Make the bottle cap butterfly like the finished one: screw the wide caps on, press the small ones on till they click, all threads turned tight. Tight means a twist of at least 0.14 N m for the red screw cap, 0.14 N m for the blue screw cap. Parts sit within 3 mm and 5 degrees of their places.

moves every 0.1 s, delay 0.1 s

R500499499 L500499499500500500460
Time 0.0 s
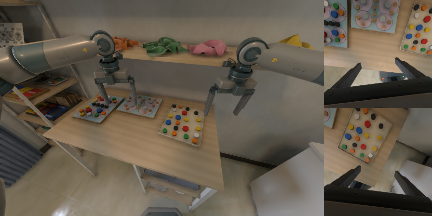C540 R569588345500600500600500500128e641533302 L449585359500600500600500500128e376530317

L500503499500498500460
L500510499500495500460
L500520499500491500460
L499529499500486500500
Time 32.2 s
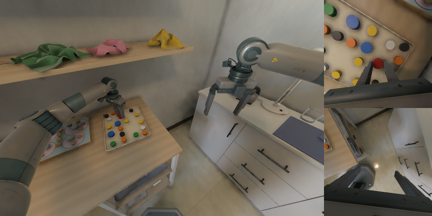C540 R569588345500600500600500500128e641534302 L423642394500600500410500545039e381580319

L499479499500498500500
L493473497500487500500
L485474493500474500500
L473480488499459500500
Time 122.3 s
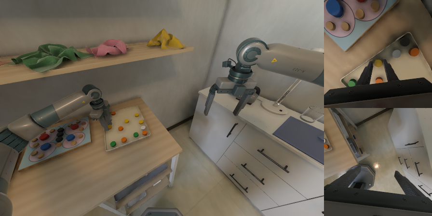C540 R569588345500600500600500500128e641534302 L410642368500600499503501600040e361583300

hold
hold
L500500499500500500460
hold
hold
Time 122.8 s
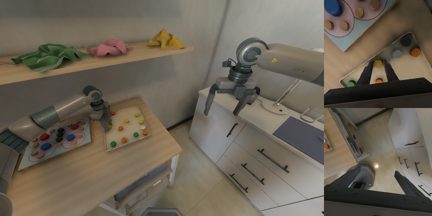C540 R569588345500600500600500500128e641534302 L410643368500600499503501600040e361584299

hold
L501493499
L501484499
L496475499501498500500
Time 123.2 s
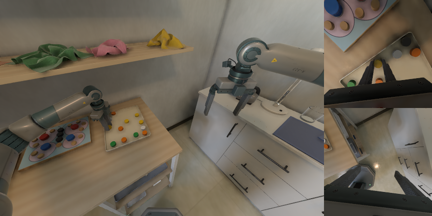C540 R569588345500600500600500500128e641534302 L410642368500600499503501600031e361584300

L487472498500495500500
L473476496500491500500
L460482495500488500500
L447489493500485500500
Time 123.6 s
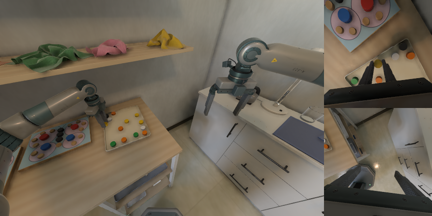C540 R569588345500600500600500500128e641534302 L407634368500600500498500600031e359580299

L439494492500484500500
L435497492500484500500
L434498492500484501500
L433499492500484501500
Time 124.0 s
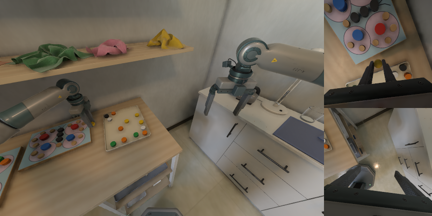C540 R569588345500600500600500500128e641534302 L384632365501600499477501597031e352576289

L433499491500484501500
L433499491501484500500
L433499491501484500500
L433499491500484501500
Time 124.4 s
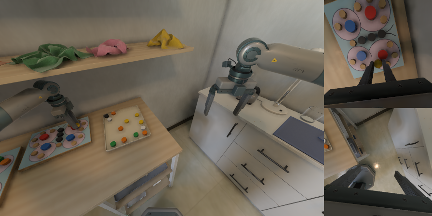C540 R569588345500600500600500500128e642534303 L361632362501600500459501591031e346573280

L433499492500484501500
L436499493500484501500
L441498493501484501500
L451499493501485501500
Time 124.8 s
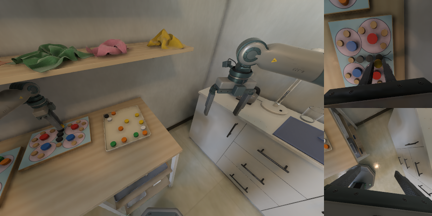C540 R569588345500600500600500500128e642534303 L338632360501600499442501582031e343570275

L463501494500488501500
L475503496500491501500
L486503498
hold
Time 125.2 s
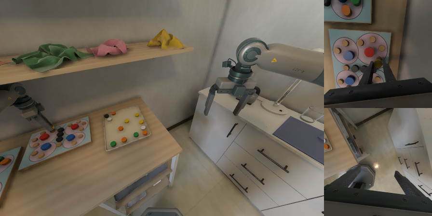C540 R569588345500600500600500500128e642534303 L325633358501600500431501573031e343569275

hold
L500499499
hold
L501499499
hold
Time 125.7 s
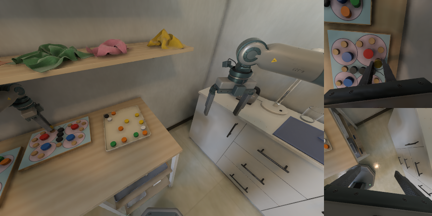C540 R569588345500600500600500500128e642534303 L324634358500600500431500572031e343570275

L501501499
L501506498
L501512498
L501515498
L501513499
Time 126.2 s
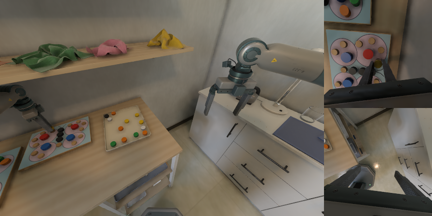C540 R569588345500600500600500500128e642534303 L324636358500600500431500572031e343570275

L501508499
L501504499
hold
L501502499500500500510
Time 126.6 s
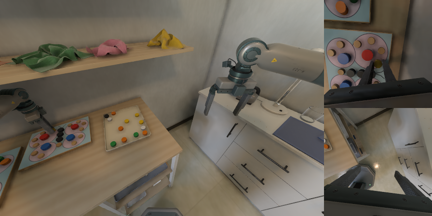C540 R569588345500600500600500500128e641534303 L324639358500600500431500572031e343571275

L501502499500500500505
hold
hold
L501492499
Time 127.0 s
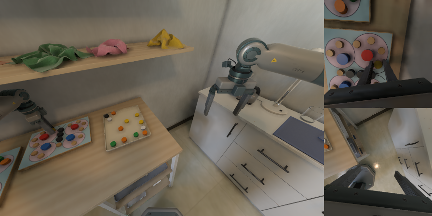C540 R569588345500600500600500500128e642534303 L324640358500600500431500572036e344572274

L501482499
L501479499
L502485500
hold
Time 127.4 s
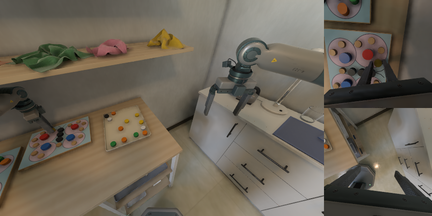C540 R569588345500600500600500500128e642534303 L324636358500600500431500572036e343570274

hold
hold
L501499499500500500478
hold
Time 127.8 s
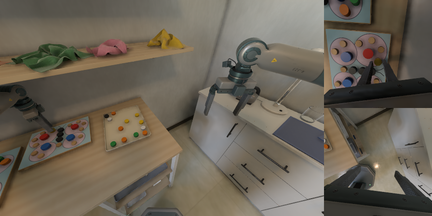C540 R569588345500600500600500500128e642534303 L324635358500600500431500572036e343570275

hold
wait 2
L501501499
L501505499
L501512499
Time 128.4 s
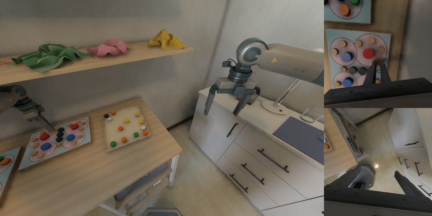C540 R569588345500600500600500500128e642534303 L324635358500600500431500572014e343570275

L501517499
L501515499
L501515499499500500500
hold
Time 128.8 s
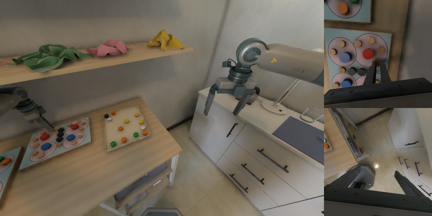C540 R569588346500600500600500500128e641534303 L324637359500600501430499572014e343571276

hold
hold
L501504498
L502495499
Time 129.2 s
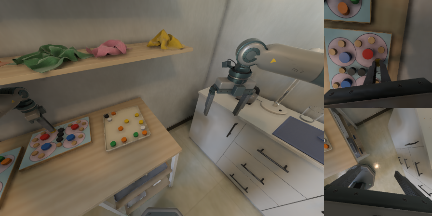C540 R569588346500600500600500500128e641534304 L324637359499600500430499572014e343571276

L509486501499503499500
L519480505500507499500
L533481509501512500500
L544489513501515500526
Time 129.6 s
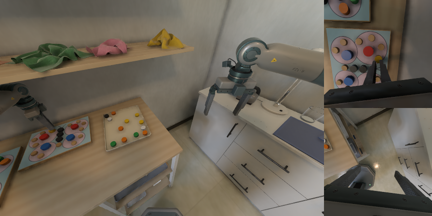C540 R569588345500600500600500500128e642534303 L328633359500600499434501575014e344570276

L554496517500517500500
L559499520500517500500
L563499521500517500500
L563498521500517500500
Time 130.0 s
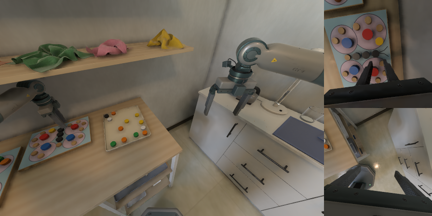C540 R569588345500600500600500500128e642534303 L346632366500600500450500587040e346571280

L564498520500517500500
L564499520500517500500
L564499521500517499500
L563499521500518499500
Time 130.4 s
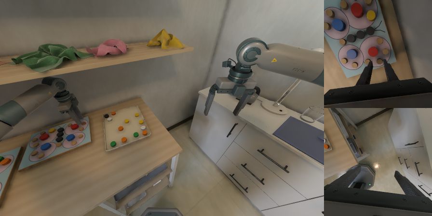C540 R569588345500600500600500500128e641534303 L368632373499600500469500595040e351574289

L563499521500518499500
L562500520500517500500
L558504519500517500500
L553510517500517500500
